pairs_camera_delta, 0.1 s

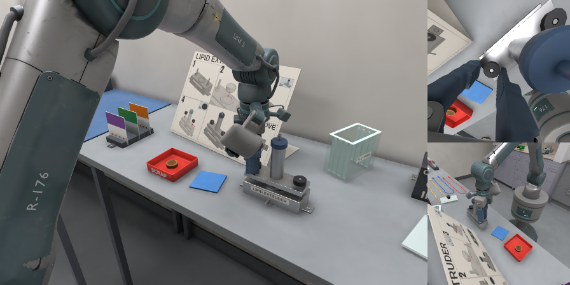R 94 62 717, 4 88 48, -5 48 -88, 36. Camera 473, -4 -88 -47

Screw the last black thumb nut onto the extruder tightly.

position x=+7 y=+0 z=-2 rotation rx=-1.0 ry=-22.2 rz=-12.5
